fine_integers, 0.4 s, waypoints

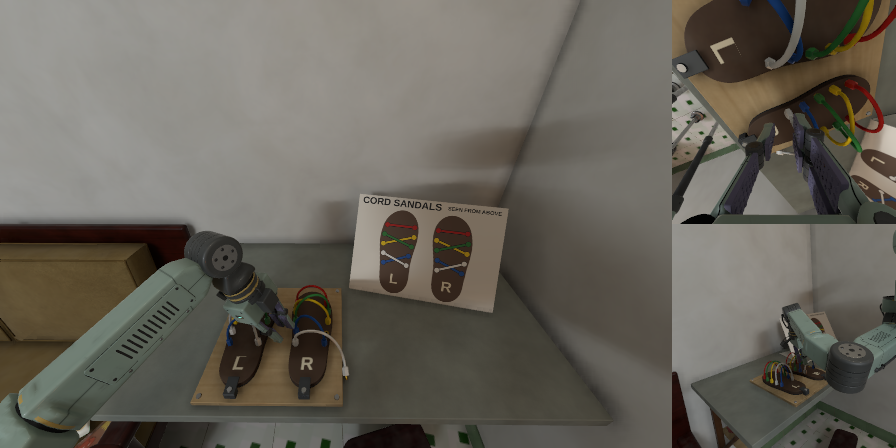R 576 156 112, 10 -30 -95, 95 -26 19, 23. Base. Camera 245 6 608, 84 6 -54, 7 -100 0
57611,15562,11161,22675,16910,-1400,2289,0,0,0

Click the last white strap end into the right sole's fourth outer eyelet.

57717,14066,13161,27274,9862,-518,2291,-61,-5,0
